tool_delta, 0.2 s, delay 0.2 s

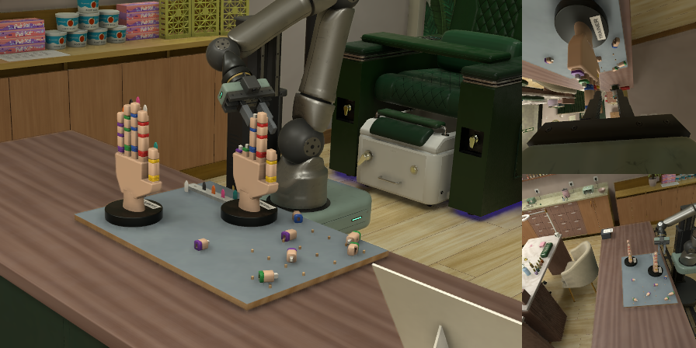R 21 469 1795, 43 58 -69, 86 -3 51, 27. Base. Camera 670, 1 30 95, 100 -3 0

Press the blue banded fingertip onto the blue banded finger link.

R538536556510528512500
